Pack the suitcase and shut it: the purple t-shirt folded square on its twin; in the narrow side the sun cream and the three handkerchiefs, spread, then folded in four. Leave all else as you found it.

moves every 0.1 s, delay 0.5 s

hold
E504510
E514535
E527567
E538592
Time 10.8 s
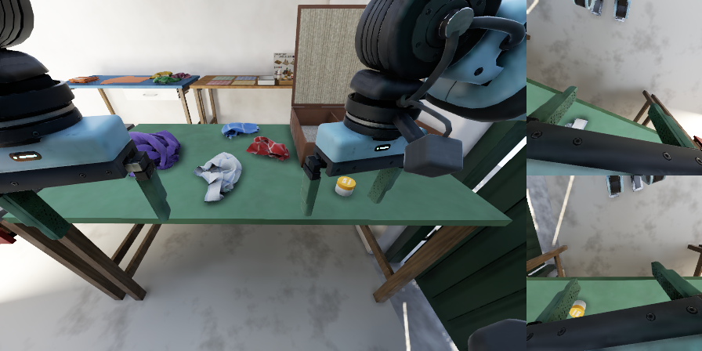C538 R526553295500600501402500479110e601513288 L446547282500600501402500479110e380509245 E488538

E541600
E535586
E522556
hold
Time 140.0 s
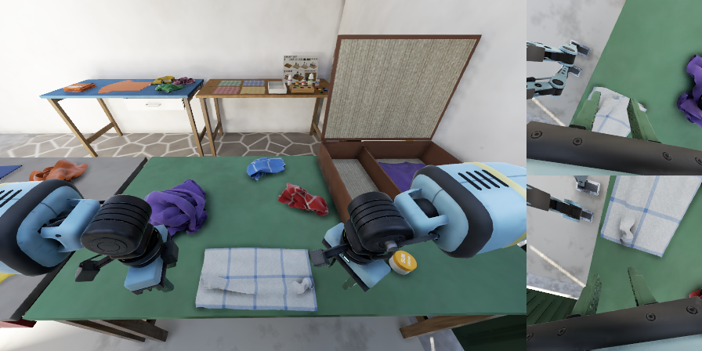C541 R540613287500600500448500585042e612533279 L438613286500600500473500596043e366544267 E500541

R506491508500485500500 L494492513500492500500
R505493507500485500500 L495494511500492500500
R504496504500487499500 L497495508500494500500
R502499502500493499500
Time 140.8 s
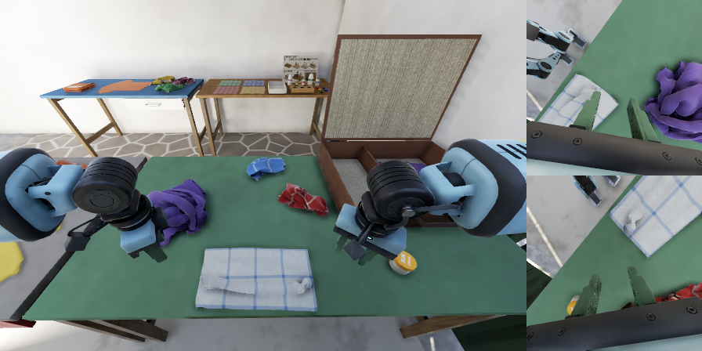C541 R546604294499600500416500555042e617529272 L432604297500600500452500588043e364539263 E500541

R494504503500508500500 L506504502500504499500
R489507506500513500500 L510506504500506499496
R486509507500515500500e485500514 L514509505500507500500
R484510508500516500496e483499515 L516511505500507500500
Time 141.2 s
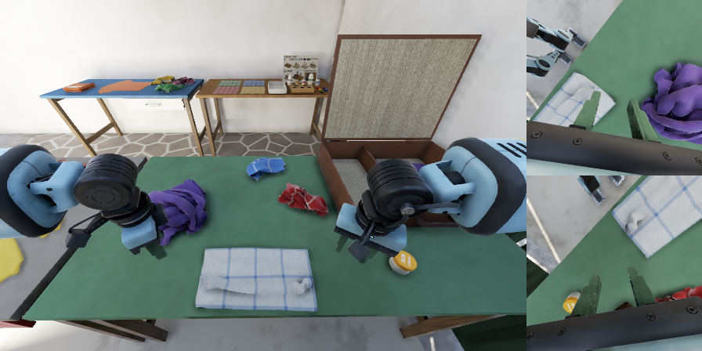C541 R546604294500600500413500549042e617529272 L431604298500600500449500586043e364538264 E500541

R483513509500516500500 L517513505500507500500
R482515510500516500500 L517514506501507500496
R481516510500516500500 L518517506500507500500
R481516510500516500496 L518517507500507500497
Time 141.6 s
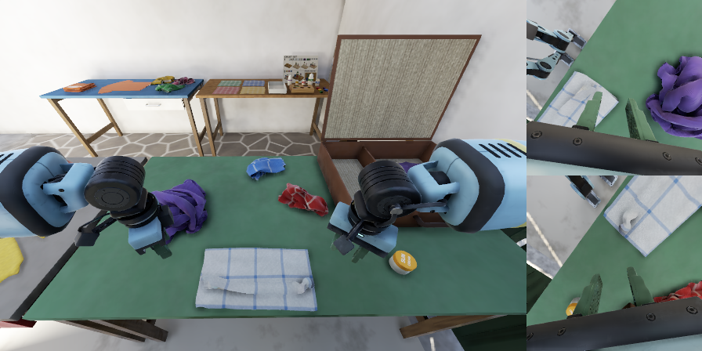C541 R543606296500600500420500561039e615529275 L434606299500600500455500589038e366539266 E500541

R481517509500515500500 L517518506500507499500
R481518509500515500497 L517518506500507499500
R483518508500516500500 L516518506500507500500e517506514
R484519508500516500500 L516519505500507500496e517506513
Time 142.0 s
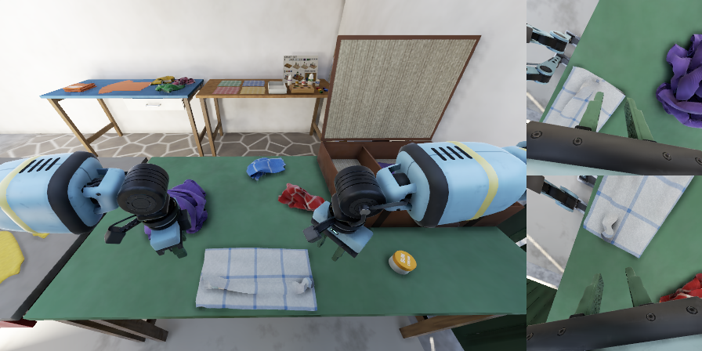C541 R535612300500600500438500578035e607531282 L442612302500600500465500594034e372541274 E500541

R486519507501515500500 L514519505501507500500
R488520506501515500496 L512519505501508500500
R490519505500516500500 L510519504500507499500
R492518504500514501500e490510505 L508519503500506499500
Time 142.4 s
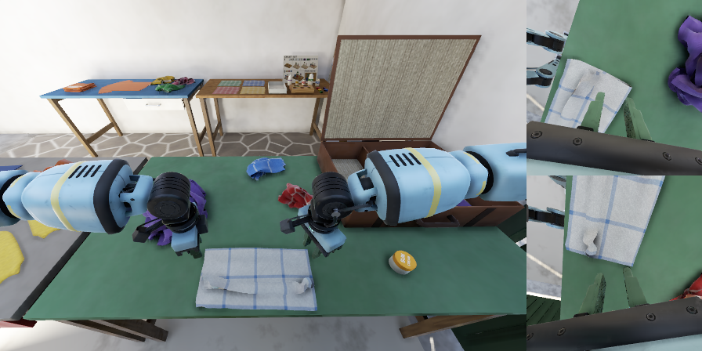C541 R527620304500600499458501591028e598535289 L449620305500600499475501597031e379545280 E500541

R494519502500507501500 L506520502
R496521501500502500500 L504520502500501500497
R497520501 L503519501
R498518501 L502518501
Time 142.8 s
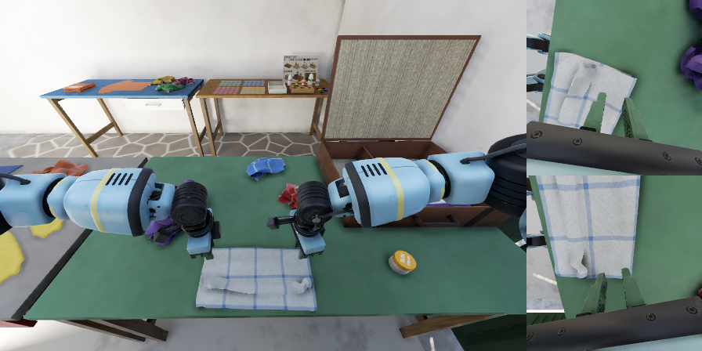C541 R521629307501600500480500598024e590541293 L455628308500600500486500599027e386549285 E500541

R500514501 L500514501e504505502
R500511500 L500510500
R500509499 L500507500
R500506500 L500505500
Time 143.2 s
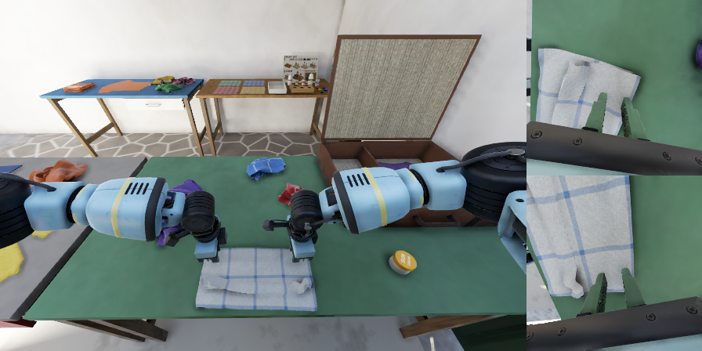C541 R519637308500600500491500600024e586546295 L457637309500600500491500600024e389554287 E500541

hold
hold
R500501494 L500502494
R500501488 L500502487
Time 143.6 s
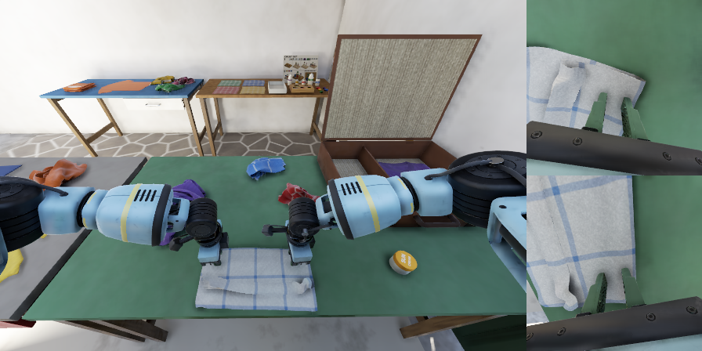C541 R519642308500600500490500600024e585550295 L457642309500600500491500600024e391557288 E500541

R501501482 L500501481
R501501479e501498499 L499501477
R501501475 L499501474
R500501474 L499501473
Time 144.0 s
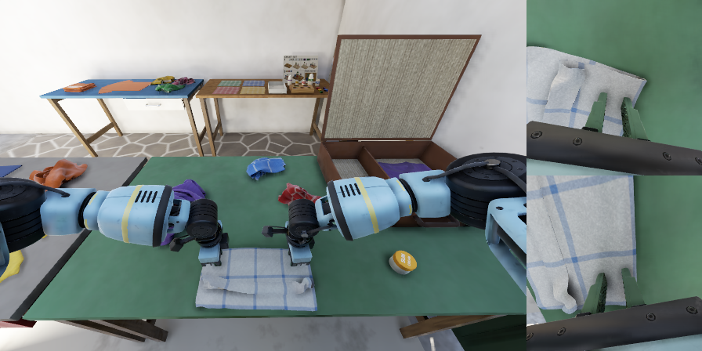C541 R519643308500600500490500600024e585551295 L457643309500600500491500600024e391557288 E500541

R501501473 L500501472
R501501474 L500501472
R501501475 L500501474
R501501478 L499501477e499502499
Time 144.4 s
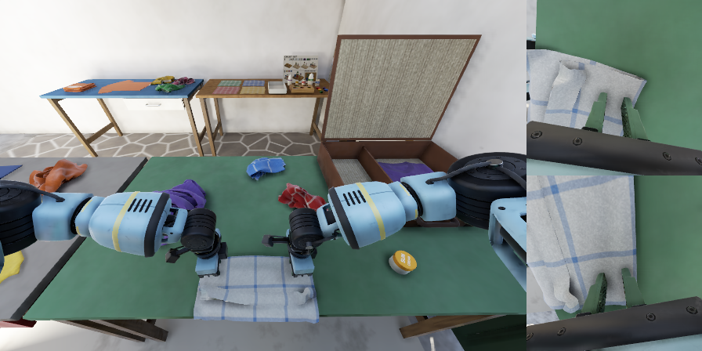C541 R519644301500600500490500600024e585551295 L458643301500600500491500600024e389558287 E500541

R501501482 L499501481
R500501486 L500501486
R500501493 L500501492
hold
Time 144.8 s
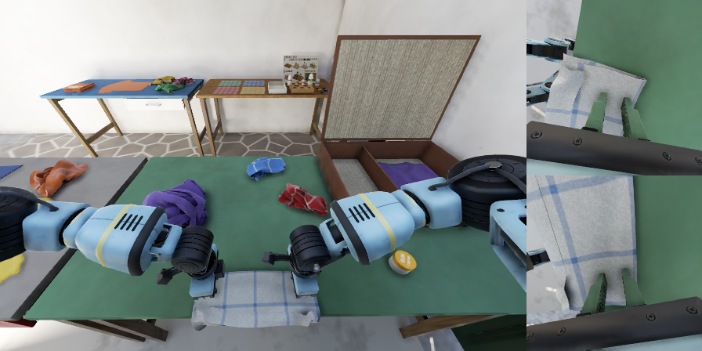C541 R519644291500600500490500600024e586552295 L458643290500600500491500600024e387560285 E500541

R501501499
hold
hold
hold
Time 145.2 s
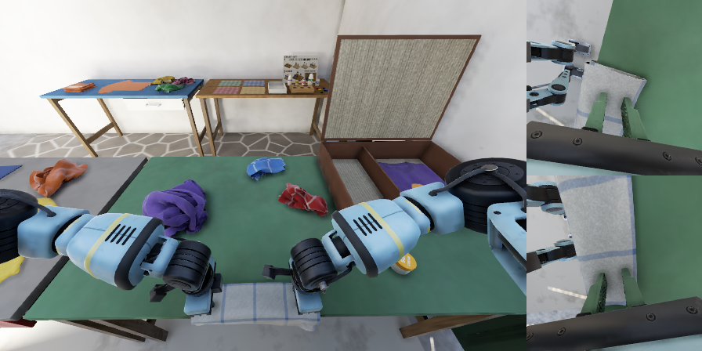C541 R519644283500600500490500600024e586553295 L458643282500600500491500600024e387560285 E500541

hold
hold
hold
hold
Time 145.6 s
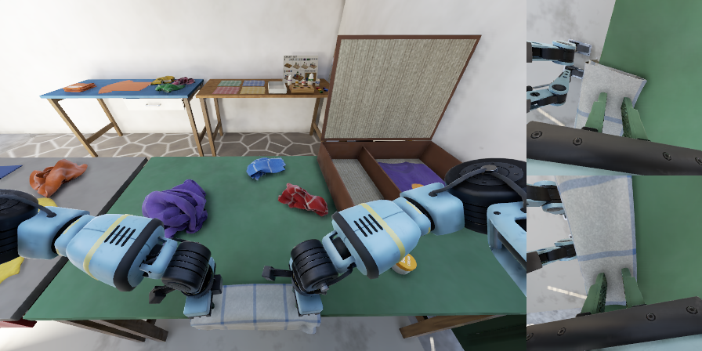C541 R519644282500600500490500600024e586553295 L458643282500600500491500600024e387561285 E500541

hold
hold
hold
hold
